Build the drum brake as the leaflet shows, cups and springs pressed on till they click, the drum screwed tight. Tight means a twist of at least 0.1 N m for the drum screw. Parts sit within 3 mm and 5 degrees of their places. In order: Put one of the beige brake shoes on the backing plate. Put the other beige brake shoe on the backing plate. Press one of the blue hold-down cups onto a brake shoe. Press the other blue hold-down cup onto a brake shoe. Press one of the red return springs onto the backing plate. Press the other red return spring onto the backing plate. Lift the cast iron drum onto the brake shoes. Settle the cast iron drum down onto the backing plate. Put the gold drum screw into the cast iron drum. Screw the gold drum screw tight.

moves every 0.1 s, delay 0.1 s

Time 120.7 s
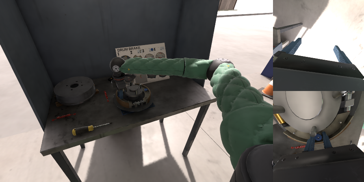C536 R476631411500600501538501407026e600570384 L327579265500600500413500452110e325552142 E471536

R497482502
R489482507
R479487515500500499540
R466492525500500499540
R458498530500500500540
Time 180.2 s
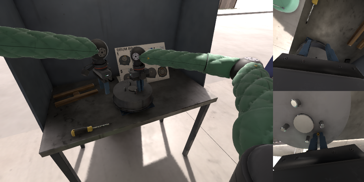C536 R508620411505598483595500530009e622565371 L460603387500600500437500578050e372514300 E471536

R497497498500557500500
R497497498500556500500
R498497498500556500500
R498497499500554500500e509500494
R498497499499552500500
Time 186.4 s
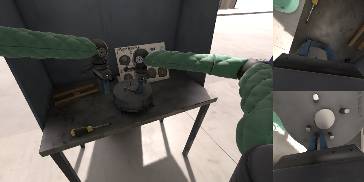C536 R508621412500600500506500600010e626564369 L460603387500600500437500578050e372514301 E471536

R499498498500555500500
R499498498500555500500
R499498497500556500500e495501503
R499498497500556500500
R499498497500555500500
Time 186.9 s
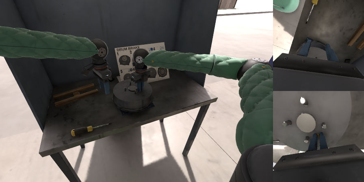C536 R507621412500600500589500546010e626564369 L460603387500600500437500578050e372514301 E471536

R499498497500557500500
R499498497500556500500
R499498497500556500500e495502503
R499498497499556500500
R499498497499556500500
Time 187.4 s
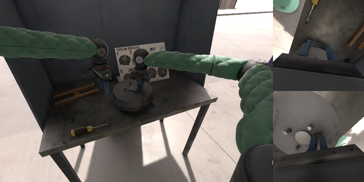C536 R508621412500600500584500446010e626565369 L460603387500600500437500578050e372514300 E471536

R499498498500556500500
R499498498500555500500e495503503
R499498498500552500510
R499498498500532500508
R499498498500512500500
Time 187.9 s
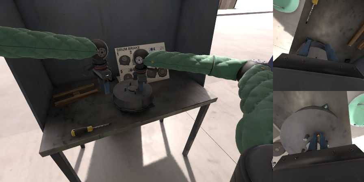C536 R508621412500600500503500400010e626566369 L460603387500600500437500578050e372514301 E471536

hold
R500498498500496500500
R500499498500477500500
R500499499500456500500e495501503
R500498499500446500500
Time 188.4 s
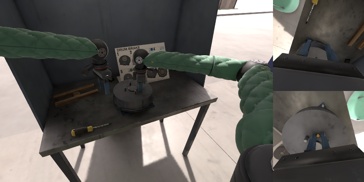C536 R508621412500600500521500402018e626566369 L460603387500600500437500578050e372514301 E471536

R500497499500445500500
R499498498500445500500e495500503
R499498499500444500500
R500498499500444500500
R500498499500444500500e495501503
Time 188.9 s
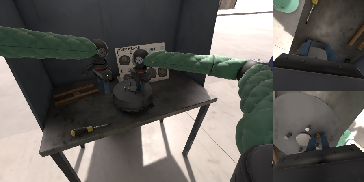C536 R507621412500600500595500468018e626566369 L460603387500600500437500578050e372514301 E471536

R500498498500445500500
R499497499500444500500
R499498499500444500500e496499503
R500498499500445500500
R500498498500445500500
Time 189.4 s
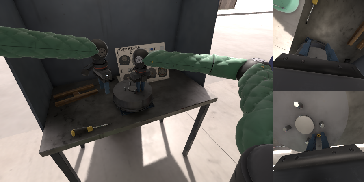C536 R507620412501600500576500565018e626564369 L460603387500600500437500578050e372514301 E471536

R499498498500444500500
R499498498500444500500e495500503
R500498499499444500500
R500498499499445500500
R500498499500443501500
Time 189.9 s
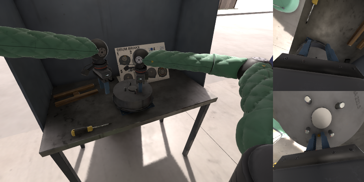C536 R508621412501600500483501599018e626564369 L460603387500600500437500578050e372514301 E471536

R499498498500443501500e497500502
R500498498500444500500
R500498499500445500500
R500498499500445500500
R499498499500444500500e496498503
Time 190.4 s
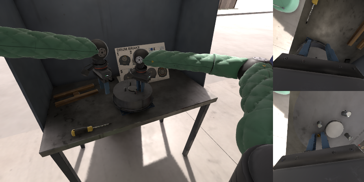C536 R508621412500600500406500535018e626564369 L460603387500600500437500578050e372514301 E471536

R499498498500444500500
R500498498500445500500
R500499498500445500500
R500498499500444500500
R500498499500448500482e495501503
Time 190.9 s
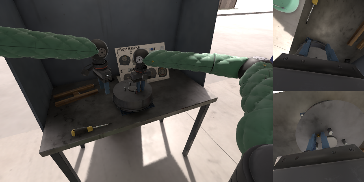C536 R507621412500600500422500438018e626563369 L460603387500600500437500578050e372514301 E471536

R500498499500467500500
R499498498500488500500
R499499498
hold
hold
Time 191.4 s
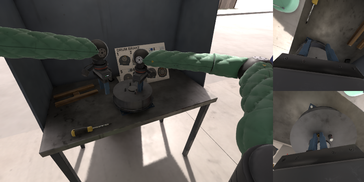C536 R508621412500600500452500412009e626563369 L460603387500600500437500578050e372514301 E471536

R499499498500523500500
R499499498500546500500
R499499498500555500500e495502503
R499499498500557500500
R499499498501558500500
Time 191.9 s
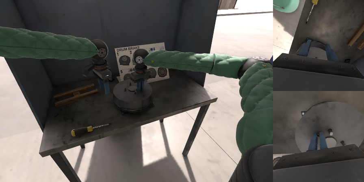C536 R508621412500600500405500467009e626563369 L460603387500600500437500578050e372514301 E471536

R499499498500556500500
R499499498500556500500e495502503
R499499498500556500500
R499499498500557500500
R500499498500557500500e495502503
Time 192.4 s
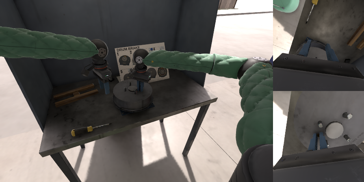C536 R507621412500600500424500565009e626564369 L460603387500600500437500578050e372514301 E471536

R500499498500556500500
R500499498500556500500
R500499498500555500500
R500499498500556500500
R500499498500556500500e495501503
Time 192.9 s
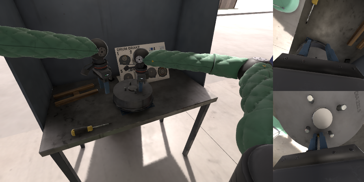C536 R508620412500600500516500599009e626564369 L460603387500600500437500578050e372514301 E471536

R500499497500557500500
R500499497500556500500
R500499497499555500500
R500499497499557500500e495502503
R499499497499556500500
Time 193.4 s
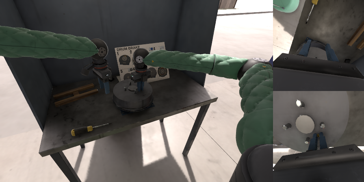C536 R508620412500600500593500536009e627564369 L460603387500600500437500578050e372514301 E471536

R499499497500556500500
R499499497500556499500
R499499497499555500500
R499499497499557500500e495502503
R499499497500556500500
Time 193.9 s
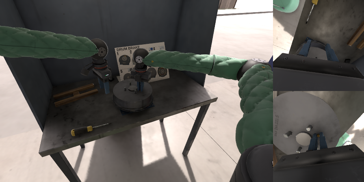C536 R508620412500600500579500438009e626565369 L460603387500600500437500578050e372514301 E471536

R499499497500556500500
R499499497500555500500
R499499497500552500510e495502503
R499498497500532501509
R499498498500513501500
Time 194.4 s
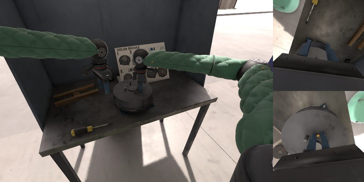C536 R507621412500600500500500400019e626565369 L460603387500600500437500578050e372514301 E471536

hold
R500498500500496500500
R500498499500477500500
R500498499500456500500
R500498499500446500500
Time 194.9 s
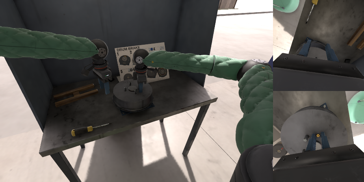C536 R508621412500600500530500405018e626566369 L460603387500600500437500578050e372514301 E471536

R499498499500444500500e496499503
R499498498500445500500
R499498498500444500500
R500498498500444500500
R500498499500444500500
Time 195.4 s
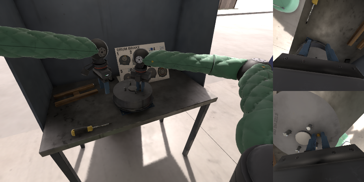C536 R508620412500600499597500477018e626565369 L460603387500600500437500578050e372514301 E471536

R500498499500443500500e495500503
R499498499500445500500
R499498498500444500500
R500499498500444500500e495500503
R500498499500444501500
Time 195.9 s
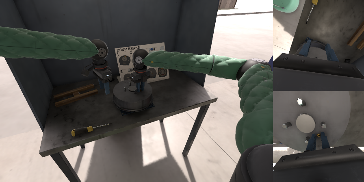C536 R508621412501600499569500573018e626565369 L460603387500600500437500578050e372514301 E471536

R500497499500444501500
R500498498500445500500
R500498498500444500500e495501503
R499498499500445500500
R499498499500445500500
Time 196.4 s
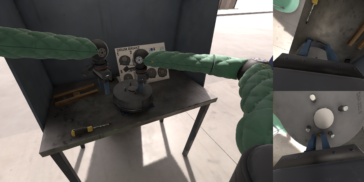C536 R508621412500600500472500596018e626564369 L460603387500600500437500578050e372514301 E471536

R499499498500445500500e496499503
R500499498500444500500
R500497499500444500500
R500498499500445500500
R500498499500444500500
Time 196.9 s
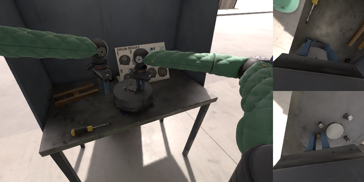C536 R508620412500600500403500526018e626563369 L460603387500600500437500578050e372514301 E471536

R500498499500444500500e495499503
R499498498500445500500
R499498498500445500500
R500499498500444500500
R500498499500449500482e495500503
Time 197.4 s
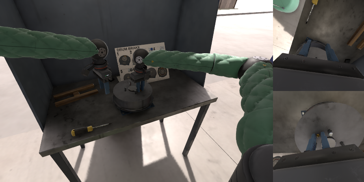C536 R507620412500600500429500430018e626563369 L460603387500600500437500578050e372514301 E471536

R500498499500467500500
R500498499500488500500
hold
hold
hold
R499498498500523500500
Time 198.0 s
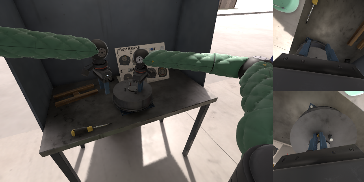C536 R508621412500600500452500412009e627562369 L460603387500600500437500578050e372514301 E471536

R499498498500546500500
R499498498500556500500e495503503
R499498498500556500500
R499498498500555500500
R499498498500556500500e495504503
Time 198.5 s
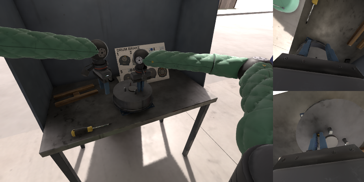C536 R508621412500600500403500477009e626564369 L460604387500600500437500578050e372514301 E471536

R499498498500556500500
R499498498500556500500
R499498498500555500500e495502503
R499498498500556500500
R499498498500556500500
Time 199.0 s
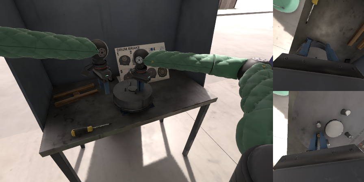C536 R507621412500600500431500572009e626564369 L460603387500600500437500578050e372514301 E471536

R500498498500556500500e495502503
R500498498500556500500
R500498498500556500500
R500498498500556500500
R500498498500556500500e495502503
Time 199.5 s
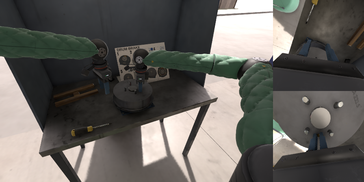C536 R508621412500600500527500596009e626564369 L460603387500600500437500578050e372514301 E471536

R500498497500557500500
R500498497500555500500
R500498497500556500500
R499498497499555500500e495503503
R499498497499556500500
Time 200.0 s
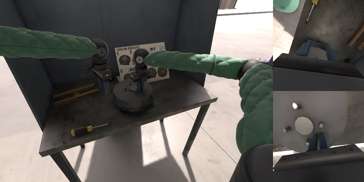C536 R508620412500600501597500526009e627564369 L460603387500600500437500578050e372513300 E471536

R499498497499556500500
R500498497500557500500e495502503
R499498497500557500500
R499498497499556500500
R499498497499555500500
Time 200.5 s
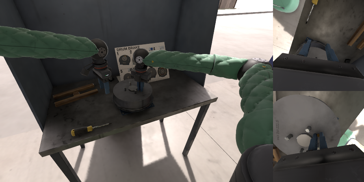C536 R508620412500600501571500430009e626565369 L460603387500600500437500578050e372513300 E471536

R499498497500556500500e495502503
R499498497500553500510
R499498497500533500509
hold
hold
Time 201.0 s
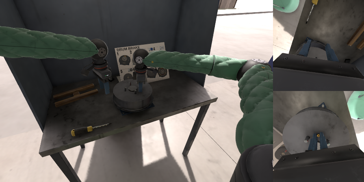C536 R507621412500600500499500400018e626565369 L460603387500600500437500578050e372514301 E471536

R500498500499496500500
R500499500499478500500
R500499499500458500500
R500498498500447500500
R500498498500446500500e495500503
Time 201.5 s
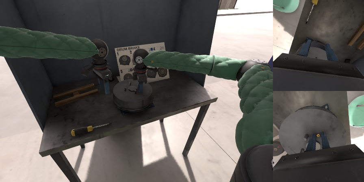C536 R508621412500600500540500408018e626566369 L460603387500600500437500578050e372514301 E471536

R499498499500447501500
R499498499500445501500
R500498499500446500500e495501503
R500498498500447500500
R499497498500445500500
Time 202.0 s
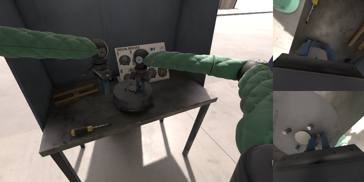C536 R508621412500600499599499483018e626565369 L460603387500600500437500578050e372514301 E471536

R499498499500445500500e496499503
R500498499500445500500
R500497499500446501500
R500498498500446501500
R500498498500447500500e495500503
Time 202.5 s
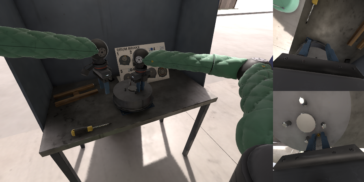C536 R508620412500600500566500575018e626564369 L460603387500600500437500578050e372514301 E471536

R499498498500446500500
R499498499500447500500
R500499499500446500500
R500498499500447500500e495499503
R500498498500447501500
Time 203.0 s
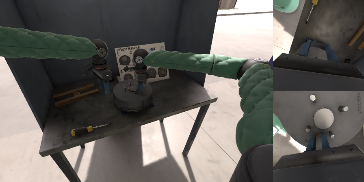C536 R508621412501600500472500596018e626564369 L460603387500600500437500578050e372514301 E471536

R499498498500446501500
R500498499500445500500
R500498499500447500500e496500503
R499498499500446500500
R499498499500446500500
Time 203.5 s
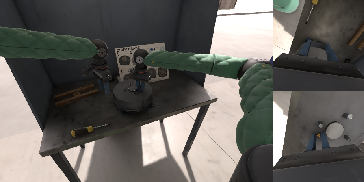C536 R508620412500600500404500529018e626562369 L460603387500600500437500578050e372514301 E471536

R500498498500445500500
R500499498500446500500e495499503
R500498499500447500482
R500498499500462500500
R500498498500484500500
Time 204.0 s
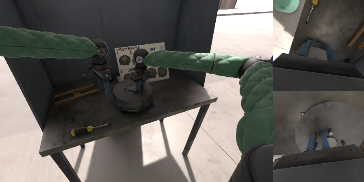C536 R508621412500600500423500436010e626562369 L460603387500600500437500578050e372514301 E471536

R499498498
hold
hold
R499498498500523500500
R499498498500545500500
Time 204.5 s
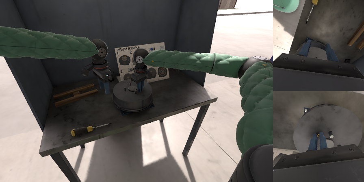C536 R508620412500600500420500440009e626563369 L460603387500600500437500578050e372514301 E471536

R499498498500555500500e495502503
R499498498500555500500
R499498498500555500500
R499498498500555500500
R500498498500554500500e497502502
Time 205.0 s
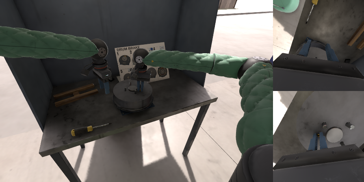C536 R508620412500600500407500537009e626563369 L460603387500600500437500578050e372514301 E471536

R500498499500555500500
R500498499500546500500
R500498498500532499500
R500498498501522499500
R500498498500518500500
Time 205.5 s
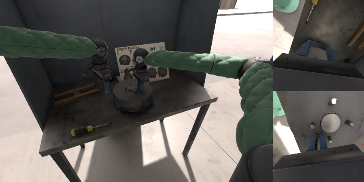C536 R507620412500600500455500589009e626563369 L460603387500600500437500578050e372514301 E471536

R500498498500518500500
R500498498500518500500e495500503
R500498498500524500500
R500498498500538500500
R500498498500550499500
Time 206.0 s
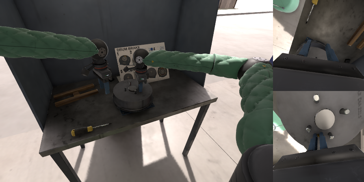C536 R507621412500600500501500600009e626564369 L460603387500600500437500578050e372514301 E471536

R500498498500553499500e496501503
R500498497500554500500
R500498498500555500500
R499498498500555500500
R499499498500555500500e495502503
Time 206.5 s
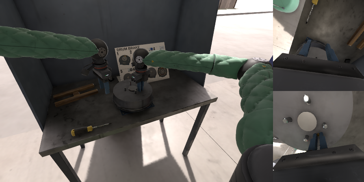C536 R508620412500600500585500552000e626564369 L460603387500600500437500578050e372514301 E471536

R499501498500554500500
R500499499500544500500
R500499499500523500500
hold
hold
